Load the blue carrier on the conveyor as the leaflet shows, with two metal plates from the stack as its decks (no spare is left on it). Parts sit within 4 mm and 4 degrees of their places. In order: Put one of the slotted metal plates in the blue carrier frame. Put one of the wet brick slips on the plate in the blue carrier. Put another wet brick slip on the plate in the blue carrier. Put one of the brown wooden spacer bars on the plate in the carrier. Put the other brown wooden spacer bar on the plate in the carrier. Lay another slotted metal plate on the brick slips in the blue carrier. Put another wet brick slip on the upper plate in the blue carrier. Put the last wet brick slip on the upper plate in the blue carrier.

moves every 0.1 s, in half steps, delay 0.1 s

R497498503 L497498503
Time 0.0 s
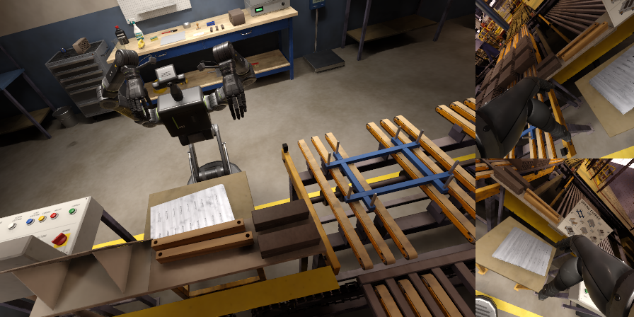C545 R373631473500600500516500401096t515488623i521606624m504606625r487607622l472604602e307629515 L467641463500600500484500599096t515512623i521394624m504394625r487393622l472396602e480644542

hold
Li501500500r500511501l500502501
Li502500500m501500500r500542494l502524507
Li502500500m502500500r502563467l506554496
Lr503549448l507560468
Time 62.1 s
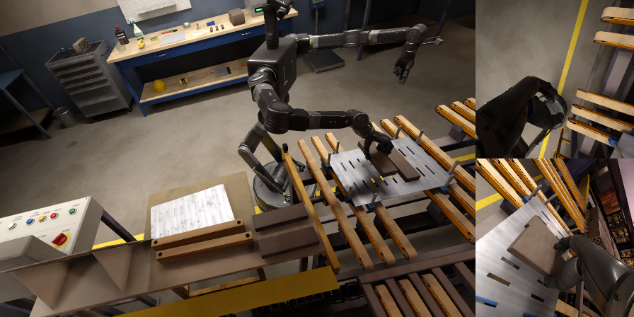C545 R609706431503597474599501515053t514515624i524583625m506583625r490543556l478542551e509636430 L682690541467576444466435432028t515474624i524432625m506432625r490460566l479461559e630650604

R499546503
R499526503
R499512503t501520496
hold
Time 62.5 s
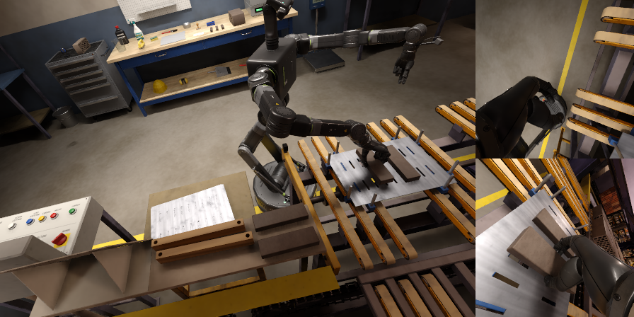C545 R609717430504597475599500515053t514515624i524583625m506583625r490543556l478542551e511640430 L681690541467576444466435432028t515474624i524432625m506432625r490460566l479461559e630650604

hold
hold
hold
hold
R498500501
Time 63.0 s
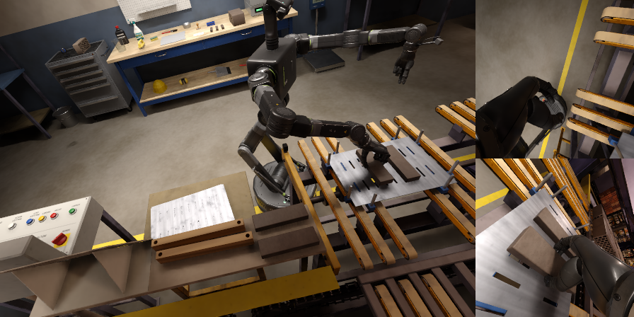C545 R609717430504597475599500515053t515515624i524583625m506583625r490543556l478542551e511641430 L681690541467576444466435432028t515474624i524432625m506432625r490460566l479461559e630650604

R497506499
R495512497499498503500
R496512499
R498514501
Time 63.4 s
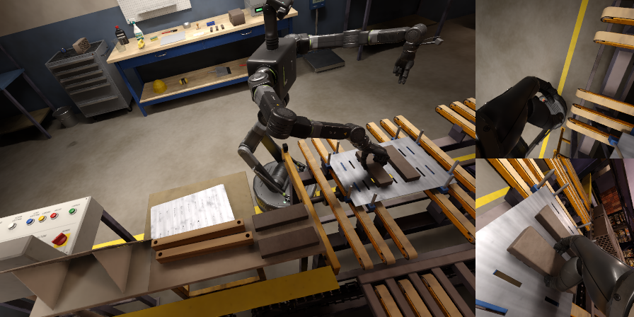C545 R609720429503597474599501516053t515515624i524583625m506583625r490543556l478542551e512641430 L681690541467576444466435432028t515474624i524432625m506432625r490460566l479461559e630650604

R499518503t501516498i499492500m500492499
R499512503t500505500i500497500m500497500
Rt500499500i500501500m500501500
Ri500502500m500502500
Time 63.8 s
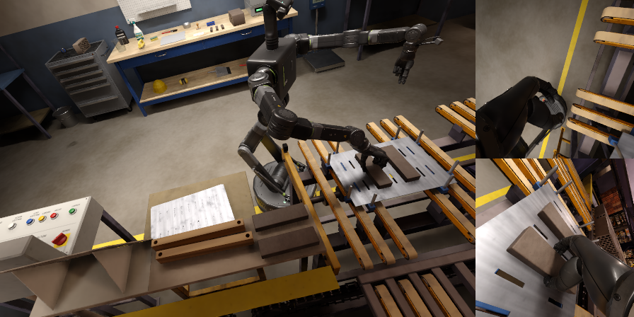C545 R609722429504597474599501516055t515513625i524583625m506584625r490543556l478542551e512643430 L681690541467576444466435432028t515474624i524432625m506432625r490460566l479461559e630650604

Rt500499500i500502500m500502500
Rt500498500i500503500m500502500
Rt500493500i500505500m500505500r500499501l500499501
Rt500490500i500507500m500507500r500500503l500499504
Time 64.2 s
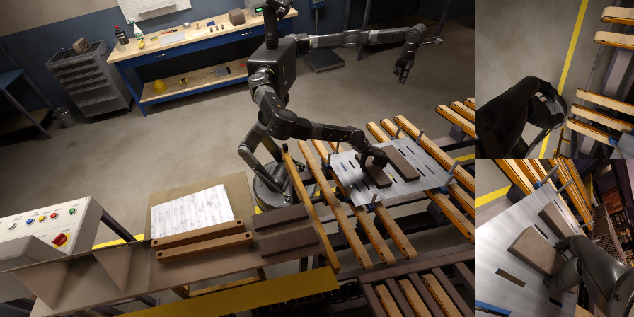C545 R609723429503597474599501516060t514512624i524586625m506586625r490543556l478542551e513643430 L681690541467576444466435432028t515474624i524432625m506432625r490460566l479461559e630650603

Ri500503500m500504500r500499504l500499503
R499496503r500497504l501499505
Rr500498505l501499504
Rr500500504l501499504
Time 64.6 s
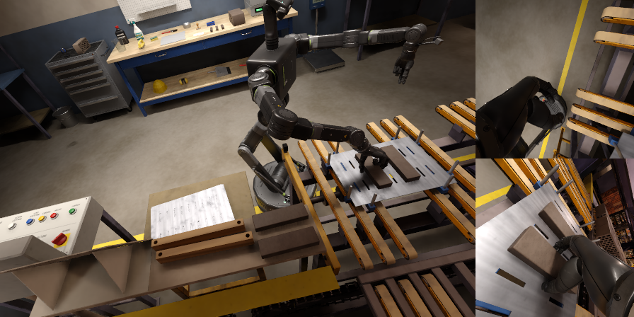C545 R609723429503597474599501516074t514503625i524591625m506591625r490540561l478540556e513643430 L681690541467576444466435432028t515474624i524432625m506432625r490460566l479461559e630650603

Rr500501503l500500502
Rr500500502l500500501
hold
Rr500500501
Rr500500501
hold
R496498501
hold
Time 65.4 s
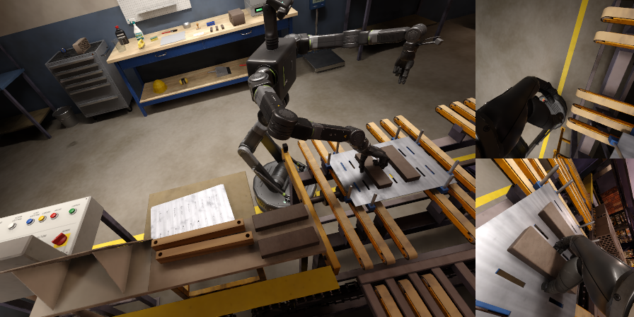C545 R609723429503597474599501516074t514502624i524591625m506591625r490540566l478539559e513643430 L681690541467576444466435432028t515474624i524432625m506432625r490460566l479461559e630650603

hold
hold
R499486503
R499468503
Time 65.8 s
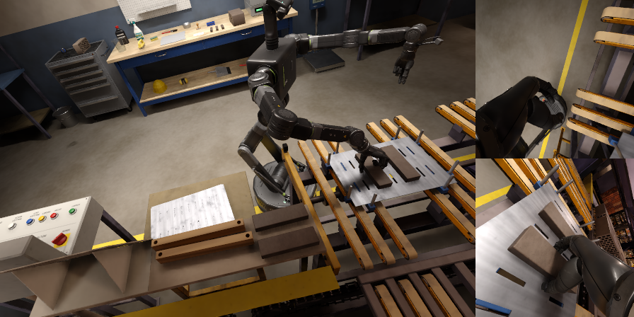C545 R608723429503597474599501516074t514502624i524591625m506591625r490540566l478539559e512643430 L681690541467576444466435432028t515474624i524432625m506432625r490460566l479461559e630650603

R501436502
R498412501e487462500
R491396499500502500500e475454500
R477396495500506500500t501502500i500497500m500497500
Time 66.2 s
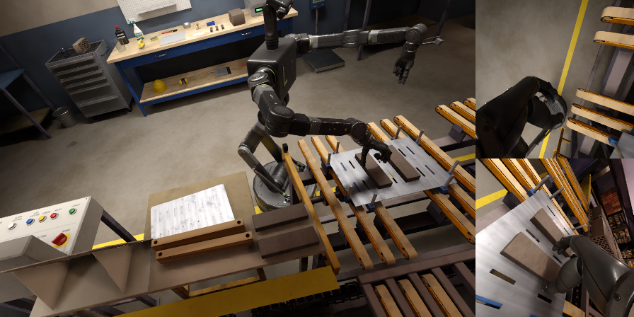C545 R608710429503597474599501516074t514502624i524591625m506591625r490540566l478539559e510639429 L681690541467576444466435432028t515474624i524432625m506432625r490460566l479461559e630650603

R446414481498514501500t501508500i500491500m500492500
R411434465498524501500t500511500i500488500m500488500
R376458451498534501500t500511500i500488500m500488500
R357472444497538499500t500510500i500495500m500495500
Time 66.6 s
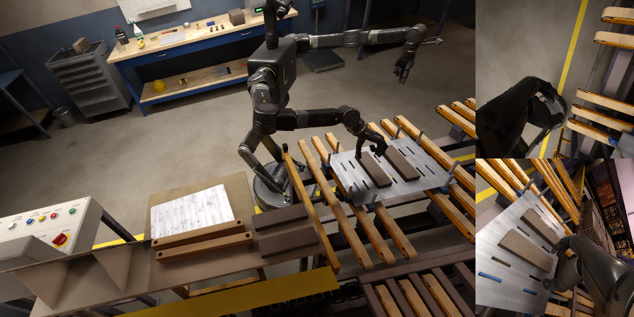C545 R596695424500596473600501504055t515511625i524580625m506581625r490540566l478539559e498634429 L682690542466576444466435432028t515474624i524432625m506432625r490460566l479461559e630650604

R349480440496542499500t500503500i500496500m500495500
R349480440496542499500t500502500
R349480440496542501500m500498500
R349480440496542501500t500509499i499495500m500496499r500500498l501500499
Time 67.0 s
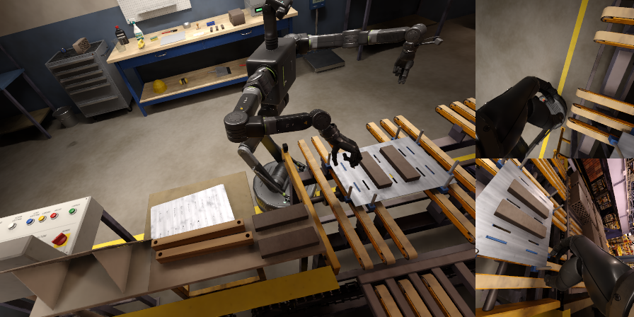C545 R567691412494596472597499477043t515517625i524575625m506575625r490540566l478539559e471641432 L681689541467576444466435432028t515474624i524432625m506432625r490460566l479461559e630650603

R349480440496542501500t500501500i500499500m500499500r500499500l501500500e398562557
R347478439496542501500t499500500i500501500r500500501l500500501
R349480440496542501500t500498500m500502500r500500501
R347480439496542501500m500501500
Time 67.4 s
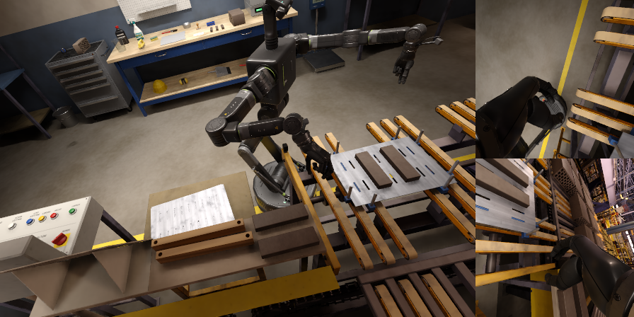C545 R534687398486595472585498448040t515520624i524574625m506574625r490540566l478539560e446655446 L681690541467576444466435432028t515474624i524432625m506432625r490460566l479461559e630650603

R347480439496542501500e443544560
R346478437496542501500e454538554
R347478439496542501500e464532547
R349478438496542501500e474522537
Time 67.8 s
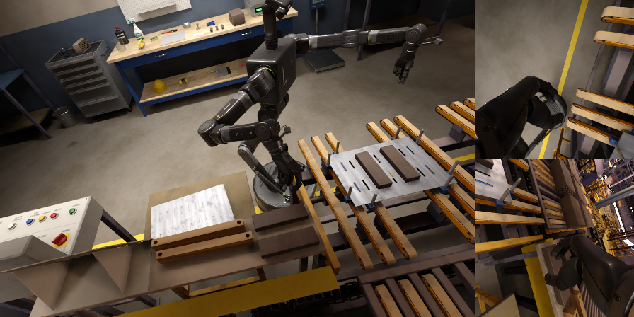C545 R507683388480595475570496429040t515520624i524574625m506574625r490540566l478539560e438661455 L681690541467576444466435432028t515474624i524432625m506432625r490460566l479461559e630650603

R349478438496542501500e479516532
R351478438494542502500e484508524
R351478438494542502500e490502514
R351480440496542501500e495500506
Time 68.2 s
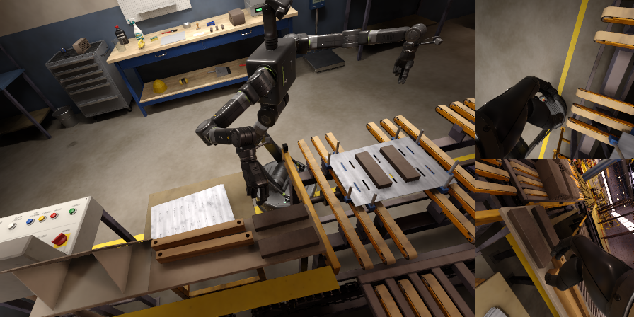C545 R477680376473594480547494412040t515520624i524574625m506574625r490540566l478539560e433665462 L681689541467576444466435432028t515474624i524432625m506432625r490460566l479461559e630650603

R354480441496538501500
R358484442496534501500
R368492445496526501500
R380500452496518501500
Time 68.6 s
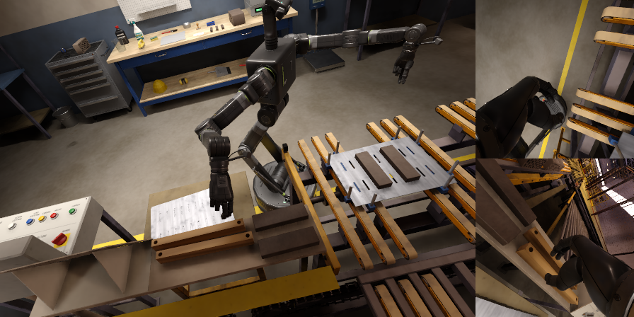C545 R449677364469594486524493403040t515520624i524574625m506574625r490540566l478539560e433664462 L681689541467576444466435432028t515474624i524432625m506432625r490460566l479461559e630650603

R396504457e512494484
R411508463
R432508471
R457504482
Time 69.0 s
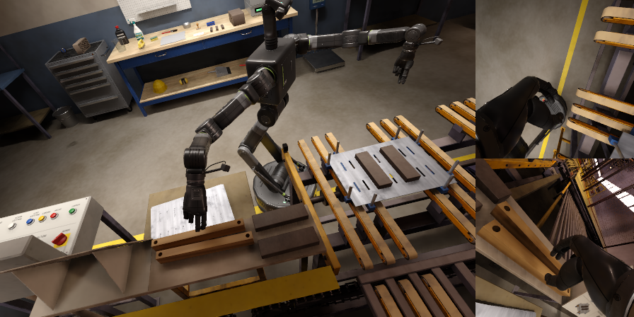C545 R427679356469594487518492402040t515520624i524574625m506574625r490540566l478539560e435661458 L681689541467576444466435432028t515474624i524432625m506432625r490460566l479461559e630650603

R481498491
hold
R502496499499500503500
hold
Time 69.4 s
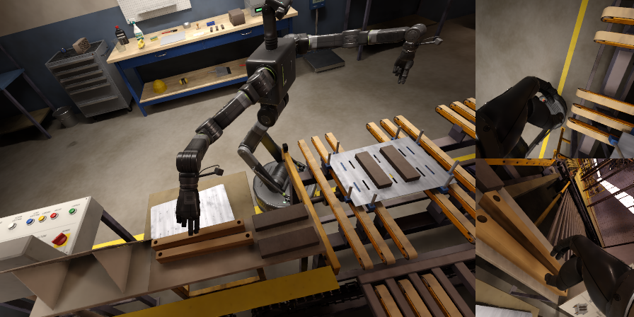C545 R424679354468594486519492402040t515520624i524574625m506574625r490540566l478539560e435661457 L681689541467576444466435432028t515474624i524432625m506432625r490460566l479461559e630650603

hold
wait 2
R503496503
R505496503
hold
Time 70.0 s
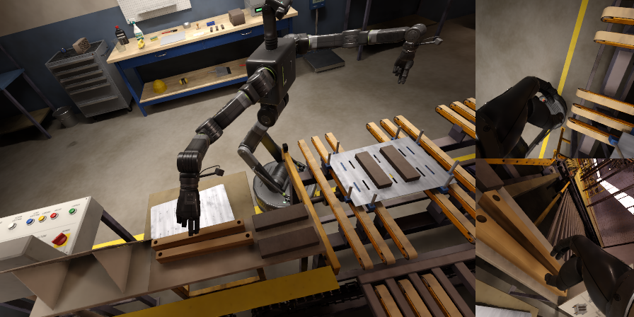C545 R425679354468594486519492402040t515520624i524574625m506574625r490540566l478539560e436661457 L681689541467576444466435432028t515474624i524432625m506432625r490460566l479461559e630650603

hold
hold
R501518502
R501540502
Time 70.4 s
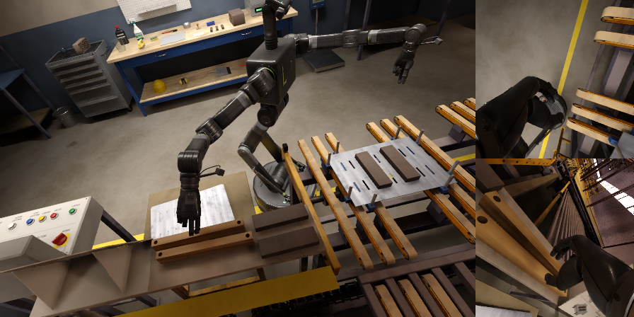C545 R425680354468594486519492402040t515520624i524574625m506574625r490540566l478539560e435661457 L681689541467576444466435432028t515474624i524432625m506432625r490460566l479461559e630650603

R499558503
R501560502
R501550502
R501538502t500502500i500497500m500497500
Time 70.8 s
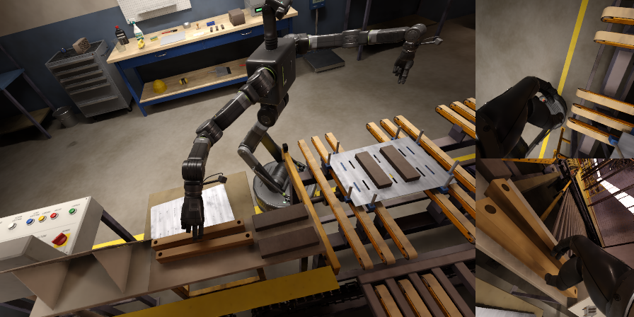C545 R425691354467594486519492402040t515520624i524574625m506574625r490540566l478539560e435664459 L681689541467576444466435432028t515474624i524432625m506432625r490460566l479461559e630650603

R501522502t500505500i500495500m500495500
R501510502i500495500m500495500
Rt500504500i500495500m500496500
R499508503t500503500i500495500m500495500
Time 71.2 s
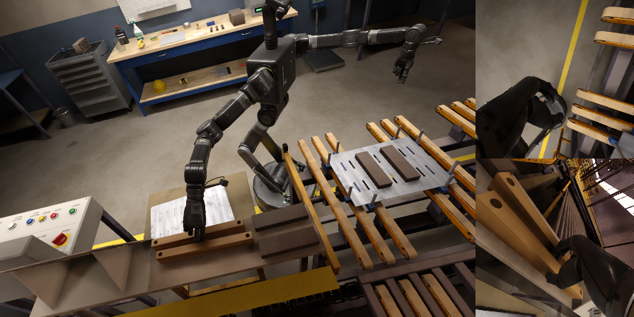C545 R425694354468593485519491402031t515524624i524569625m506571625r490540566l478539560e434665460 L681689542467576444466435432028t515474624i524432625m506432625r490460566l479461559e630650603

Rt500503500i500495500m500495500
Rt500504500i499500500m501502500
Rt500506499i499497499m500498499r500500499l501500499
R503498503t501515496i499493498m500494498r500500497l501500497
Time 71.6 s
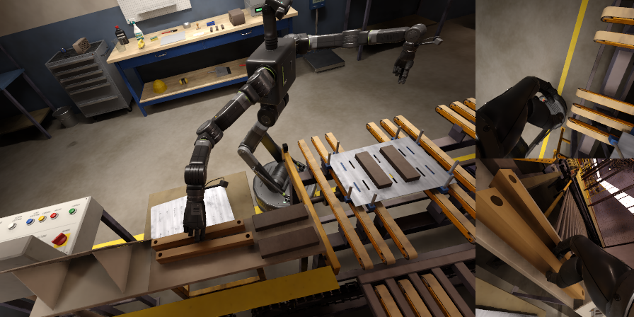C545 R425696354468594486519492402026t515526625i523567626m506567625r490540566l478539560e434666460 L681689541467576444466435432028t515474624i524432625m506432625r490460566l479461559e630650603

Rt502520494i499489497m500490497
R503498501r500500497l501500497
Rt502520494i499488497m500490497r500500497
Rr500500497l500500498
Rr500500497l500500498
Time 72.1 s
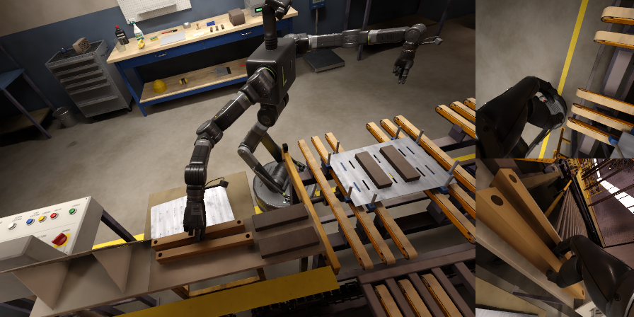C545 R425696354468594486519492402023t515527624i524565625m507565625r490540562l479539556e434666460 L681689541467576444466435432028t515474624i524432625m506432625r490460566l479461559e630650603

R503492501
R503482503r500501497l500501498
R503466503
R503446503e505490490
